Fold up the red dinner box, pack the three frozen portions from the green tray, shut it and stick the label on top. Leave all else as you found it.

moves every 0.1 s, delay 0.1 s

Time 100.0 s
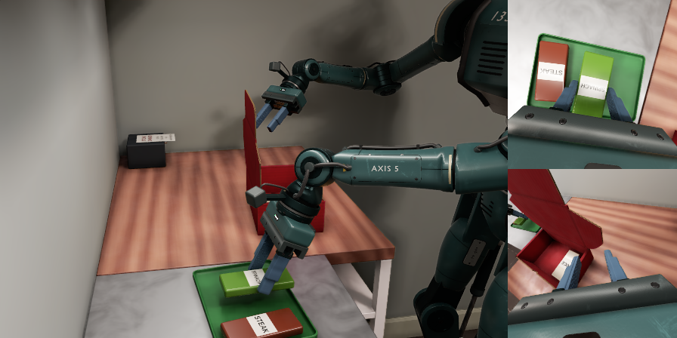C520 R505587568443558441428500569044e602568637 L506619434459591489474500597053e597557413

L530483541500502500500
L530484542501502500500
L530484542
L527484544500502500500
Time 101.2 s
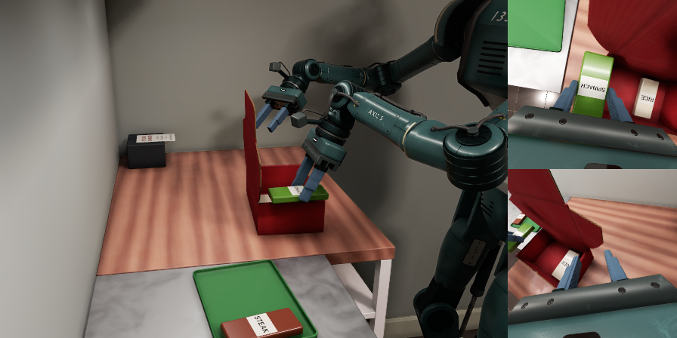C520 R505587568443558441428500569044e602568637 L525605494459591493482500598053e585561430

L489500554500502500500
L492508546500502501500
L496522532500502501500
L499536518e502512517
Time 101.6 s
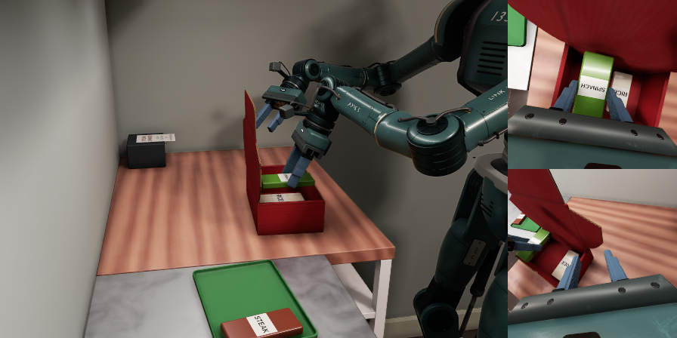C520 R505587568443558441428500569044e602568637 L521607514458591494485500599053e577563449

L499544507e506514509
L499543501e508514505
L498534499
L499521499
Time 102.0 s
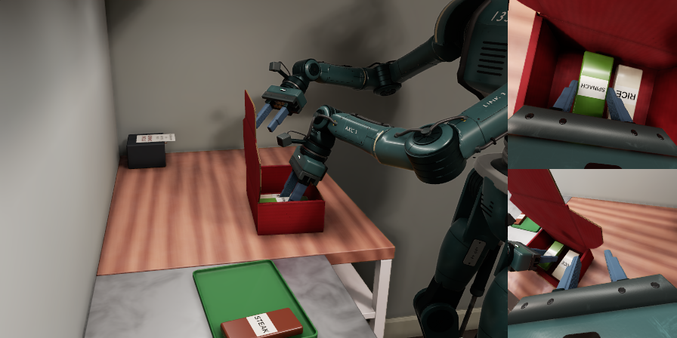C520 R505587568443558441428500569044e602568637 L521624517458591494486500599053e579568454

hold
L500501500
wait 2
L500501499500500499510
hold
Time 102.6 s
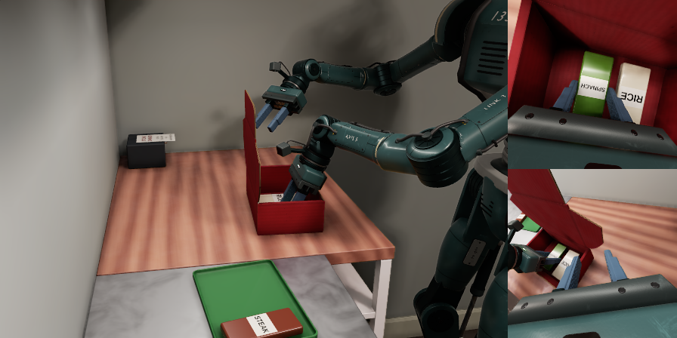C520 R505587568443558441428500569044e602568637 L521628517458590494486500599053e580570455

hold
hold
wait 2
L501477500
L503454498500500500503
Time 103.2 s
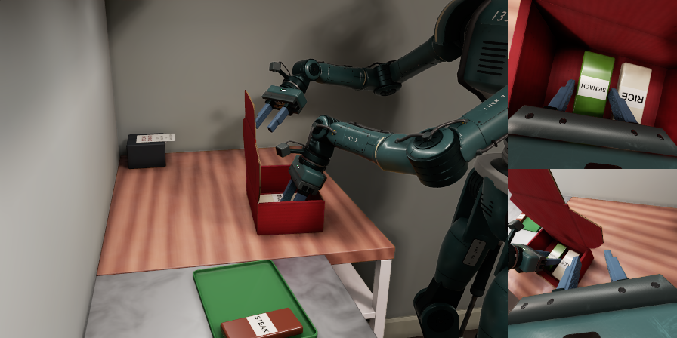C520 R505587568443558441428500569044e602568637 L521628517459591494486500599063e580570455

L504443494
L506450486e493481482
L508469469500499500500e501486469
L509487453500498500500
